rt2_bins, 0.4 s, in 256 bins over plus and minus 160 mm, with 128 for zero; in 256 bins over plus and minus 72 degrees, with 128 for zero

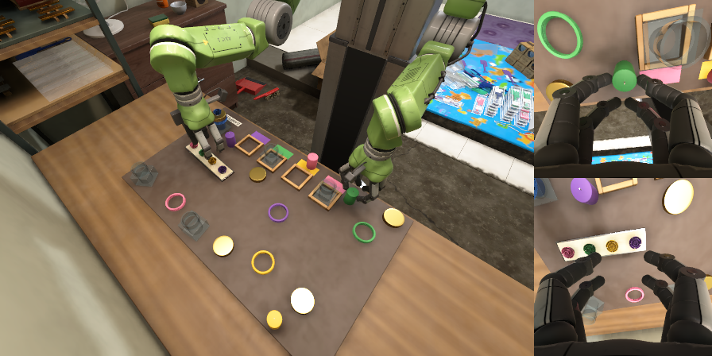R 475 -164 127, -1 1 -100, 18 98 1, 54, tips 18 -35 147, 18 35 147, -18 35 147, -18 -35 147. L 285 214 58, 0 0 -100, -18 -98 0, 30, tips 18 24 146, 18 -22 147, -18 -9 147, -18 10 147. Base. Camera 697 276 606, -42 -40 -81, -66 75 -3

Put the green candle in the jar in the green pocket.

0 185 82 120 128 128 141 146 128 128 128 128 128 128 128 128 128 128 128 128 128 128 128 128 128 128 229 128 124 127 128 134 126 128 134 125 128 123 125 128 128 128
